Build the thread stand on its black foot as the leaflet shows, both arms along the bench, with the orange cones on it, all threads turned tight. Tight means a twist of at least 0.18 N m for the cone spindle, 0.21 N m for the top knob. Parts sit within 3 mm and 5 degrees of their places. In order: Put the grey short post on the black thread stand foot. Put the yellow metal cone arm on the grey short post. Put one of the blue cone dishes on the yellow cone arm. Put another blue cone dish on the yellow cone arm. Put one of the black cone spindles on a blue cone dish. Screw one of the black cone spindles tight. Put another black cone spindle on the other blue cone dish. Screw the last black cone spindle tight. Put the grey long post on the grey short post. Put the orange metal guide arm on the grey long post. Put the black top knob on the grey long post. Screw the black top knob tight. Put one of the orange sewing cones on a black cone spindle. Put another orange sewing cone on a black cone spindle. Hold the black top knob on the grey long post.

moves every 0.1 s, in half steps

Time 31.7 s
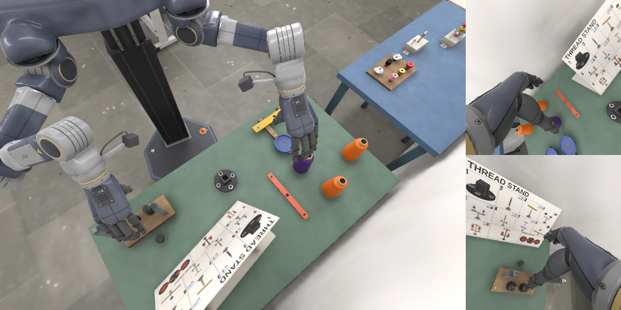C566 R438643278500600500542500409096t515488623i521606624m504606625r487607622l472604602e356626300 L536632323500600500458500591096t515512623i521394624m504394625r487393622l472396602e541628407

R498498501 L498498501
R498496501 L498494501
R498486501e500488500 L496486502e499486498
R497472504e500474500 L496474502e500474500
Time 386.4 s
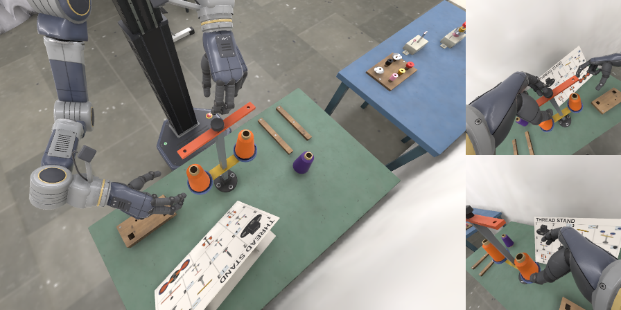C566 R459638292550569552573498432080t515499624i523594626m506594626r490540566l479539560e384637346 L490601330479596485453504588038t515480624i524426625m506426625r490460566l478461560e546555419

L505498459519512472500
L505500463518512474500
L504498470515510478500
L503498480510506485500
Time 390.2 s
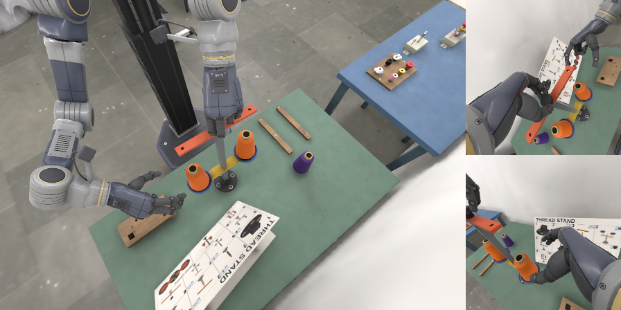C566 R459638292550569552573498432080t515499624i523594626m506594626r490540566l479539560e384637346 L492609321500600501496499600022t520471624i523433625m506436624r490458556l478458551e541561409

L499500503498516501500t496465484i498521493
hold
L499500503500502500500
Lt493465484i498522492
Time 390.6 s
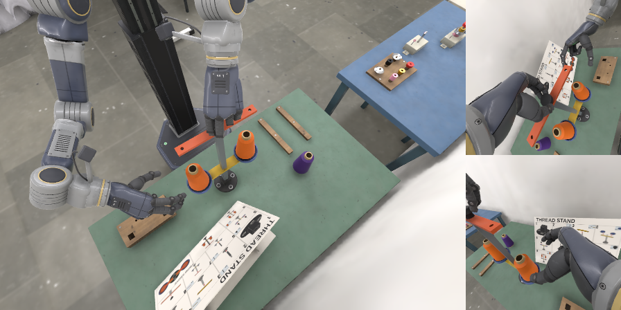C566 R459638292550569552573498432080t515499624i523594626m506594626r490540566l479539560e384637346 L492609321500600501502499600021t522471624i523433625m506436624r490457556l478458551e542563409

L499500503500504500500
L499500503500514500500
L499500503500522500500t492465484m500514494
L500500504500516500500
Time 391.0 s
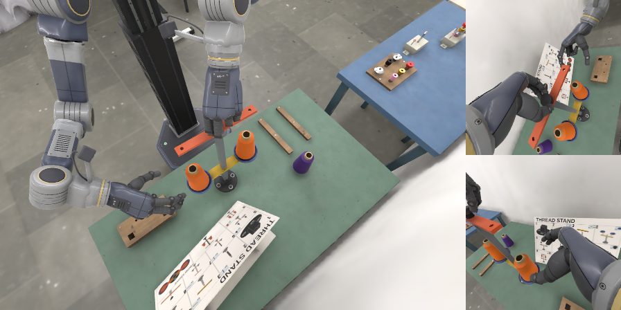C566 R459638292550569552573498432080t515499624i523594626m506594626r490540566l479539560e384637346 L492609321500600501510499599021t521471624i523433625m506436624r490457556l478458551e542565410

Lt490465484
hold
hold
L499500503500514500500
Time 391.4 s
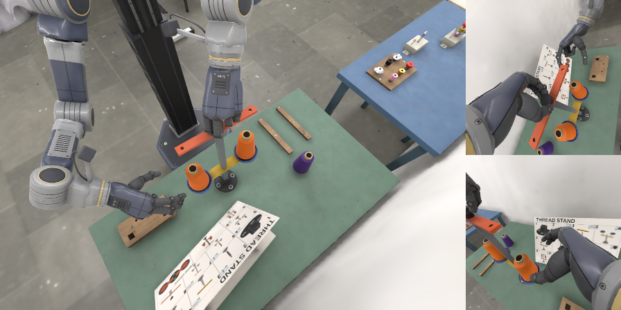C566 R459638292550569552573498432080t515499624i523594626m506594626r490540566l479539560e384637346 L492609321500600501512499599022t520471624i523433625m505436624r490457556l478458551e543565410

L499500503500524500500t490465484
L499500503500518500500e503510501
Lt489465484
hold
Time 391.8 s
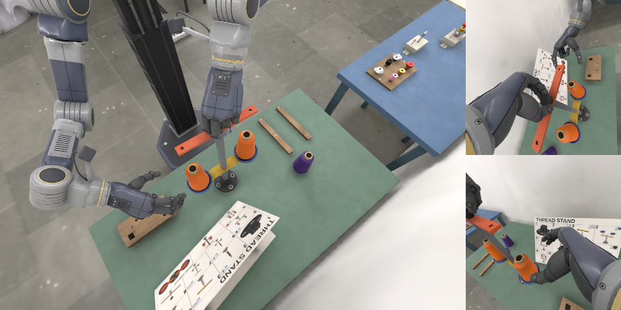C566 R459638292550569552573498432080t515499624i523594626m506594626r490540566l479539560e384637346 L492609321500600501523499597022t520471624i523433625m505436624r490457556l478458551e543566410

hold
L499500503498514501500
L499500503498524501500t489465483i499521493
L500500504501518502500
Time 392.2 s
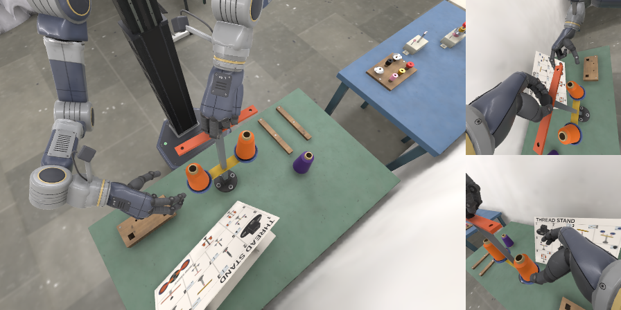C566 R459638292550569552573498432080t515499624i523594626m506594626r490540566l479539560e384637346 L492609321500600501528499596022t519471624i523433625m505436625r490457556l478458551e544569410

hold
L499500503500504500500i496518494m501516493
hold
Lt496473489i497513496m501512495
Lt496490498i500505499m500504499
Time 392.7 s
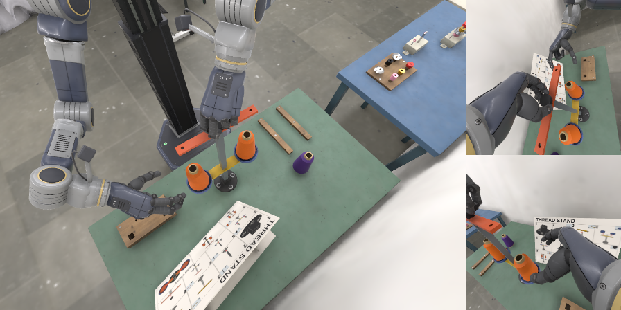C566 R459638292550569552573498432080t515499624i523594626m506594626r490540566l479539560e384637346 L492609321500600501532499595021t519471624i525434625m506435625r490457556l478458551e544569410

Lt500501500i501500500m499500500
Lt499502500i501498500m499498500
L500502504500504500500t498502500i500497500m500496500
L500500504t498503500i500496500m500496500
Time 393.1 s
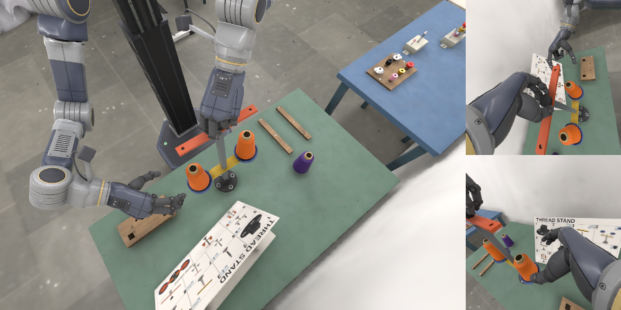C566 R459638292550569552573498432080t515499624i523594626m506594626r490540566l479539560e384637346 L492609321500600501534499594027t519474624i526432625m504433625r490457556l478458551e544570410

Lt497505500i499497500m501495500r500500503l500500503
Lt497503500i499498500m501497500r500501504l500501503
Li498499500r500502507l501502506
Lm501500500r500501504l500501503
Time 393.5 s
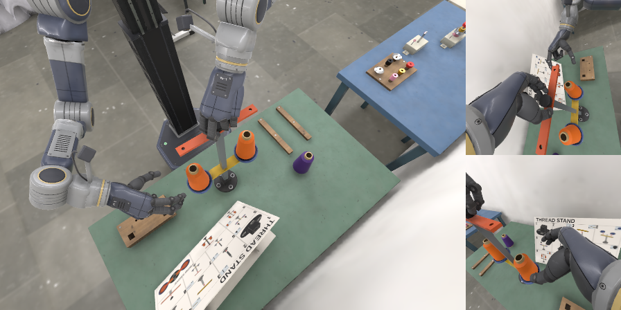C566 R459638292550569552573498432080t515499624i523594626m506594626r490540566l479539560e384637346 L492609321500600501535499594034t516478624i525429625m505428625r490458559l478459554e544570410

L500496504497498499500t499495500i499505500m501503500r500501506l501501505
Lm501504500
Lt499495500m500504500
Lt500494499i500503499m500502499
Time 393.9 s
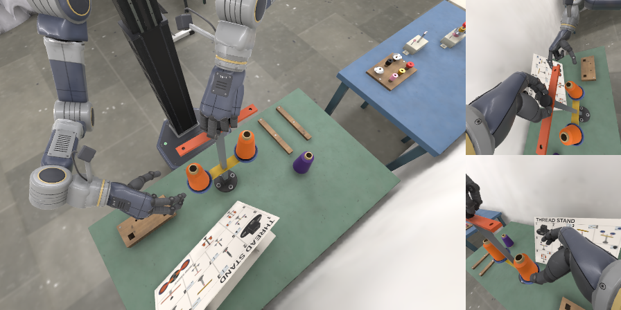C566 R459638292550569552573498432080t515499624i523594626m506594626r490540566l479539560e384637346 L492609321500600500534500594027t515475624i524432626m507432625r490460566l479461559e544569411

Lt502481494i499510497m499508497r500500497l500500498
L499500503t503470489i498515495m499513495
Lt503473490r500500497l501500497
L499498503500496500500t502475492r500500497l501500497
L500498504500492500500t502477492i498514496m500511496r500500497
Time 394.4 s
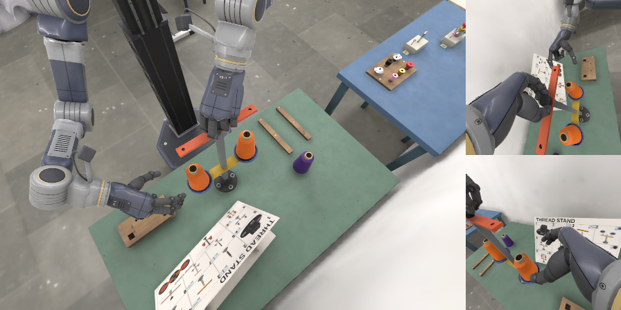C566 R459638292550569552573498432080t515499624i523594626m506594626r490540566l479539560e384637346 L492609321500600500533500595023t515472624i524433625m506433624r490460563l479461556e544569410

L500498504500490500500t502480494i498512497m500509497r500500497l500500498
L501498502500490500500t502483495i499510498m500507498r500500497l500500498
L499498503500490500500t502486496i499508498m500506498l500500498e497488499
L500498504500490500500t502488497i499507498m500505498r500499497l500499498
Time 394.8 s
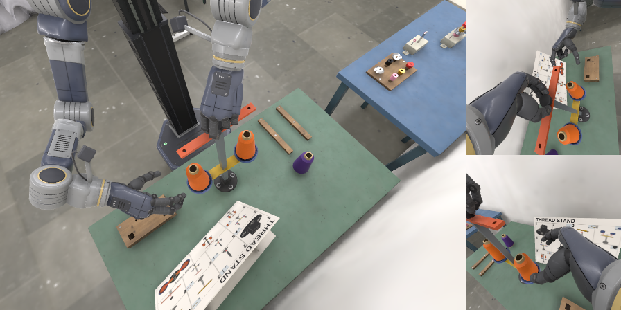C566 R459638292550569552573498432080t515499624i523594626m506594626r490540566l479539560e384637346 L492609321500600500525500597024t515472624i524433625m506433625r490460559l479461553e544567410

Lt502491498i499506499m500504499l500499498
Lt502491498
Lt502491498m500503499r499499499l500499499
Lt502492498
L499500503t502493498i499505498r500499499l500499499
Lm500502499r500498499
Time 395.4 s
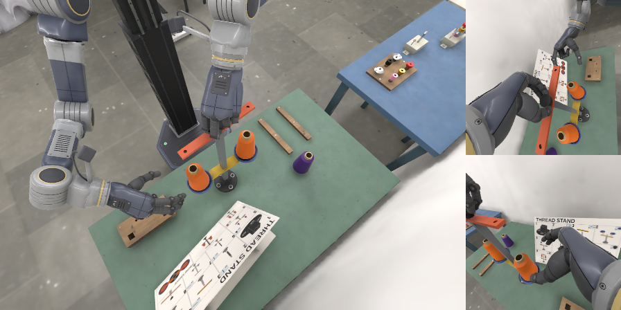C566 R459638292550569552573498432080t515499624i523594626m506594626r490540566l479539560e384637346 L492609321500600500523500597025t515473624i524434626m506433625r490458556l478459551e544567411

L500500504500498500500t501492498
L500498504500496500500t502487497i499507499m500504499r500499500l500500501
L500498504499496498500t502481495i498510498m500508498
L499498503499496498500t503479494i498512497m500509497
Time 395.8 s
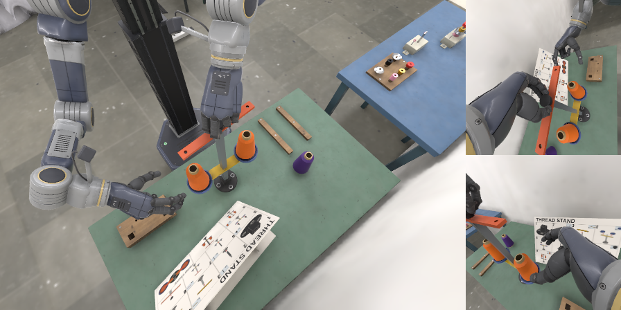C566 R459638292550569552573498432080t515499624i523594626m506594626r490540566l479539560e384637346 L492609321500600500521500598024t515472624i524434626m506433625r490457556l478458551e543566411

L501500502500496500500t503480494m500509497l501500500
Lt503483495i498510497m500507497
Lt503486496i498509497m500506498
Lt502488497i499508498m500505499
L500498504t502488497i499507498
hold
Lt503489497
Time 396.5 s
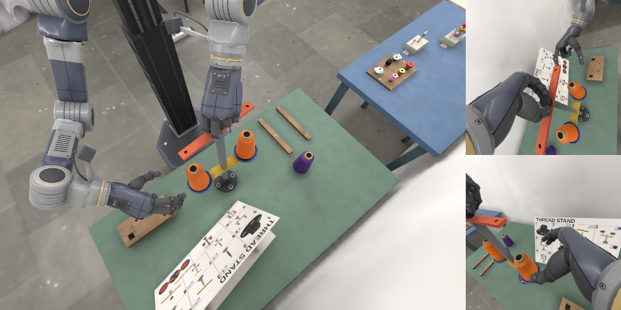C566 R459638292550569552573498432080t515499624i523594626m506594626r490540566l479539560e384637346 L492609321500600500519500598024t515473624i524434625m506433625r490457556l478458551e543566410

L501498506t503489498m500504499
hold
Lt502489498
Lt502490498i499506499
Lt502491498m500503499
Lt502493498i499505499m500502499
L499500503500498500500t502494499i499504499r500500501
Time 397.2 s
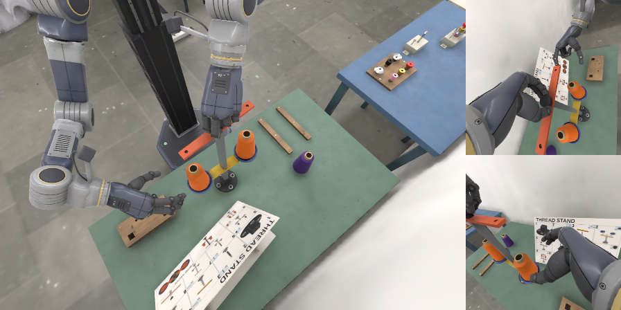C566 R459638292550569552573498432080t515499624i523594626m506594626r490540566l479539560e384637346 L492609322500600500519500598024t515473624i524434626m506433625r490457556l478458551e544566411

L499500503500496500500t502495499m500501500r500501502l500501501
L500498504500496500500t502493499m500502500l500501502
L500498504500496500500t502492498i499505498m500503499
Li499505499
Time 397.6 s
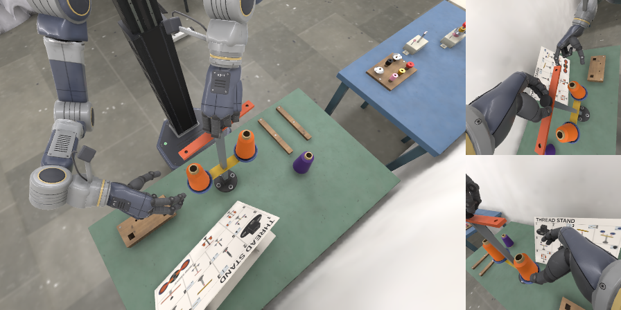C566 R459638292550569552573498432080t515499624i523594626m506594626r490540566l479539560e384637346 L492609322500600501517499599025t515473624i524434626m506433625r490458558l478459553e543565411

Ll501500500
Lt503491498i499506499r500500499l501499499
Lt503489498m500504499
Lt503490498r500499498l500499499
L502500504500502500500l500500499
L502500504500506500500t502492498m500503499
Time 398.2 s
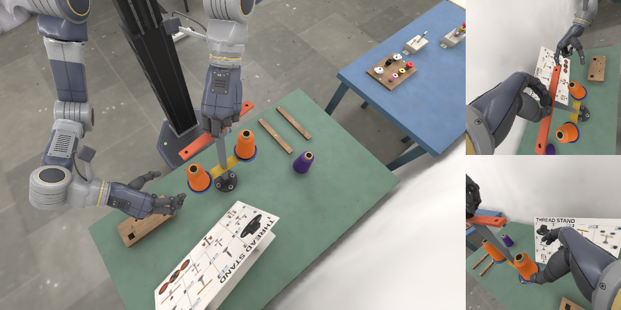C566 R459638292550569552573498432080t515499624i523594626m506594626r490540566l479539560e384637346 L492609322500600501517499599024t515473624i524434626m506433625r490457557l478458552e543565411

L500498504500508500500t502493498i499505498
L500498504500508500500t502494499i499504499m501502500r499500501l500500501
L501498502498506501500
Lt501489498i499506499m500503499
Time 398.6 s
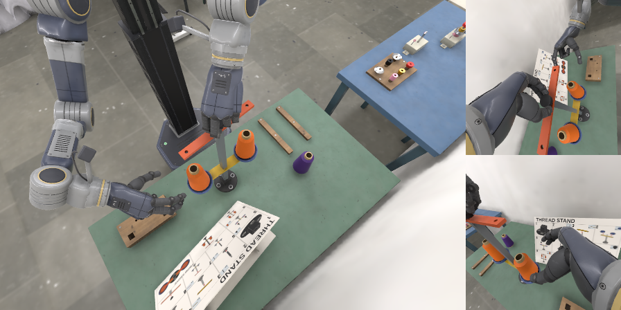C566 R459638292550569552573498432080t515499624i523594626m506594626r490540566l479539560e384637346 L492609322500600500523500597025t516474624i524433626m507433626r490457557l478458552e544567411

Li499507498r500500499
Lt500491498l500500499
Lt500494499i499505499m500502499
L500500504500504500500t500495499i499504499r500501501l501500500
L500500504500508500500r500501502l501501502
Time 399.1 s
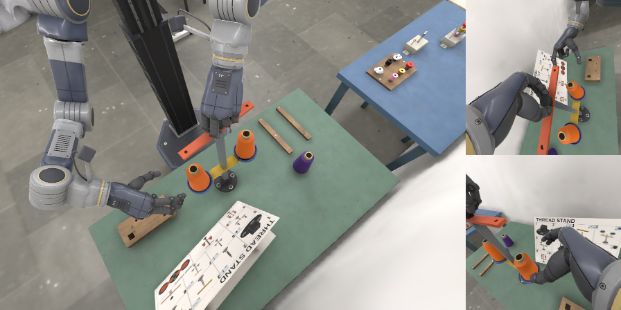C566 R459638292550569552573498432080t515499624i523594626m506594626r490540566l479539560e384637346 L492609322500600500525500597025t516473625i524433626m506433625r490458557l478459552e544567411

L500500504500508500500t500495499m500501500
L500500504500508500500r500500502
L499498503500506500500t500494499
Lm500502499
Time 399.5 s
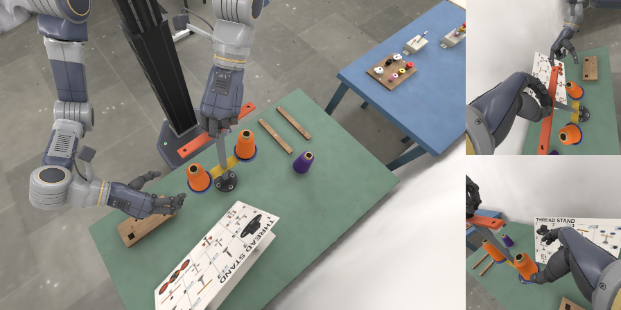C566 R459638292550569552573498432080t515499624i523594626m506594626r490540566l479539560e384637346 L492609322500600500530500596025t516473625i523433626m506433625r490458559l478459554e544568411

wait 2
Lt500497500i500502500m500501500
Lt500499500i500499500m500500501
L502500504t500501500i500498500m500498500
L502500504t500503500i500497500m500497500
Lt500504500i500497500m500496500
Lt500508500i500493500m500492500r500501502l500500501
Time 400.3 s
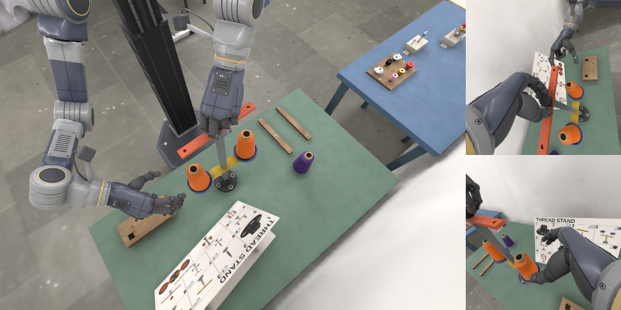C566 R459638292550569552573498432080t515499624i523594626m506594626r490540566l479539560e384637346 L492609322500600500530500596030t516476625i524430626m506431625r490458559l478459554e544569411

Lt500508500i500493500m500493500r500500502l500500503
Lr500500503
Lr500500503
Lt499500500l500500502
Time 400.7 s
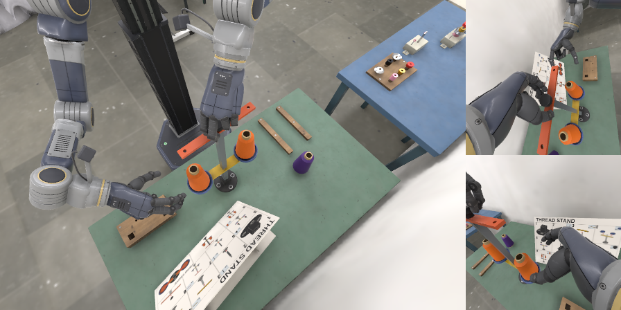C566 R459638292550569552573498432080t515499624i523594626m506594626r490540566l479539560e384637346 L492609322500600500530500596046t516484625i524423626m506423626r490459563l478459557e544569411

Lr500500502
Lr500500502
hold
Lr500501501l501501501
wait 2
L500494504l500501501
L500490504
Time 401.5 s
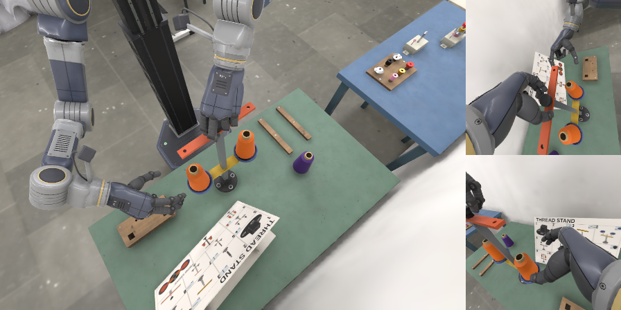C566 R459638292550569552573498432080t515499624i523594626m506594626r490540566l479539560e384637346 L492609322500600500530500596045t515483625i524423626m506423626r490460566l479461559e544568411

L499478503e497486499
L499462503e495478498
L502456508e496478500
L503458514
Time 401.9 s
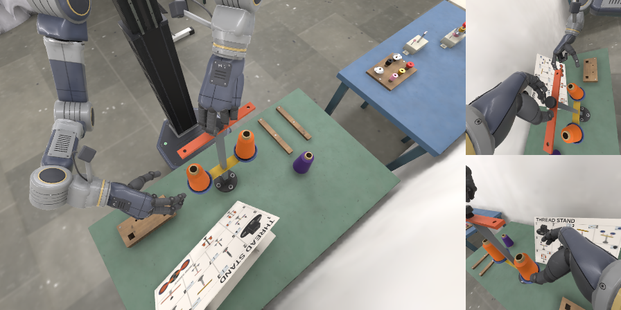C566 R459638292550569552573498432080t515499624i523594626m506594626r490540566l479539560e384637346 L492603322500600500530500595045t515483625i524423626m506423626r490460566l478461560e543564411

L506468528
L510482547
L518488566
L522490582e533496564
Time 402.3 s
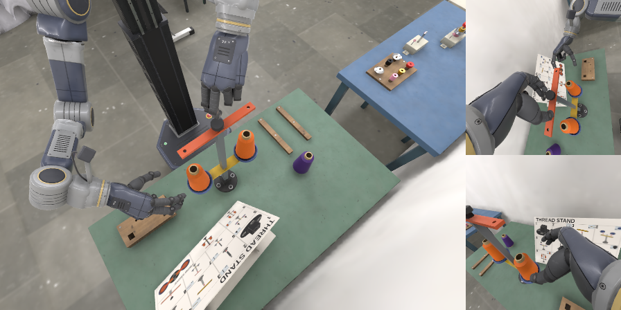C566 R459638292550569552573498432080t515499624i523594626m506594626r490540566l479539560e384637346 L494597329500600500530500595045t515483625i524423626m506423626r490460566l478461560e548562418

L520492582e530494568
L518494574
L514494559
L508496539
